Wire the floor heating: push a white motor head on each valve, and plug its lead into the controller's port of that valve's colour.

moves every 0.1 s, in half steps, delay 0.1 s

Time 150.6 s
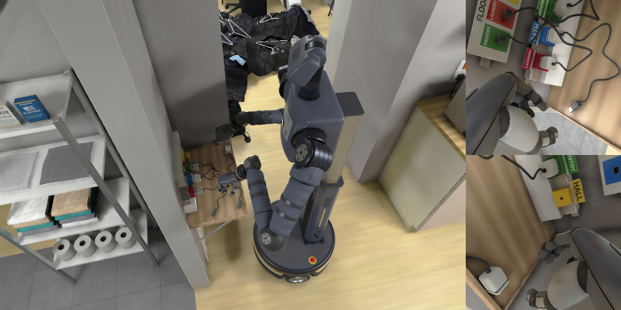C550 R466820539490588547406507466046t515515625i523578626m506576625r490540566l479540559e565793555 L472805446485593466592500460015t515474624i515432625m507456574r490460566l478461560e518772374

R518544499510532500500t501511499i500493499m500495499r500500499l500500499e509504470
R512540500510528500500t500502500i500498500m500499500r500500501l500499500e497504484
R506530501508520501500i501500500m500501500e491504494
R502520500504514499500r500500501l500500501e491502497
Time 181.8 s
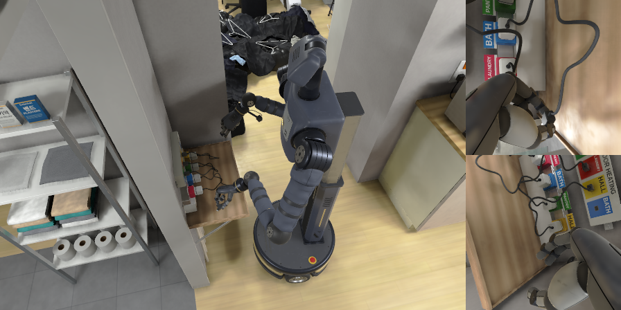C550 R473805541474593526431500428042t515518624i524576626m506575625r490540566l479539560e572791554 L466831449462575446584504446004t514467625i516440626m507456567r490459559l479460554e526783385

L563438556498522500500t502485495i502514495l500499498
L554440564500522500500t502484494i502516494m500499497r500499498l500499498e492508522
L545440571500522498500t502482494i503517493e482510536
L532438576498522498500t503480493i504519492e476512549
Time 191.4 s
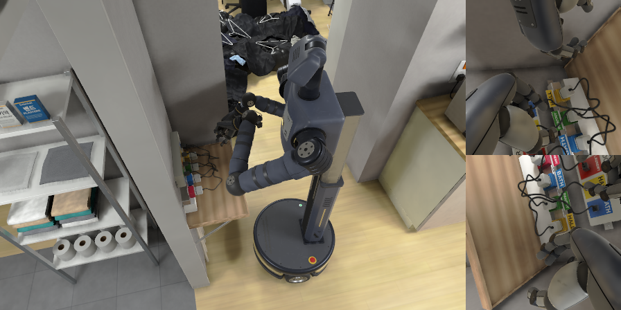C550 R473805541474593526431500428042t515518624i524576626m506575625r490540566l479539560e572791554 L465784507448576461553493415015t515474625i515431626m506457574r490460566l479461559e486762428

hold
hold
hold
hold
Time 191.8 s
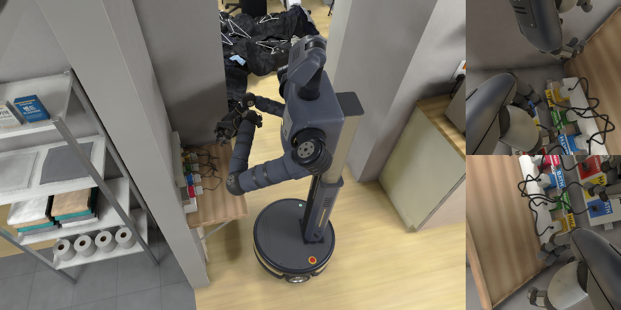C550 R473805541474593526431500428042t515518624i524576626m506575625r490540566l479539560e572791554 L465784507448576461553493415015t515474625i515431626m506457574r490460566l479461559e486762428

hold
hold
hold
hold
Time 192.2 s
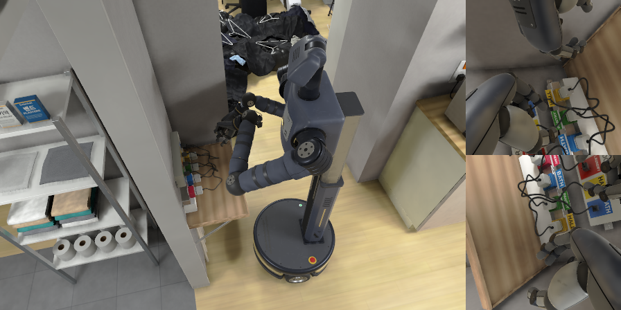C550 R473805541474593526431500428042t515518624i524576626m506575625r490540566l479539560e572791554 L465784507448576461553493415015t515474625i515431626m506457574r490460566l479461559e486762428

done
